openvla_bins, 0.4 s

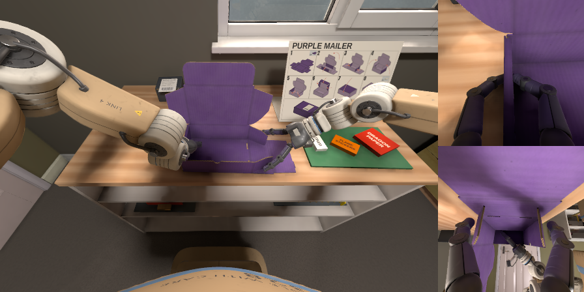R 155 13 558, -72 43 54, -3 77 -64, 126, tips 0 -74 145, 0 74 146. L -113 -12 600, 2 -13 99, 100 3 -2, 7, tips 0 10 144, 0 -13 144. Base. Head 0 50. Camera 472, 0 -64 -77

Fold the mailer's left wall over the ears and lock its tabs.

135 130 129 128 137 120 255 128 131 131 128 122 131 128 129 129 127 128 129 18 128 134 130 128 124 130 128 128 128 128 128
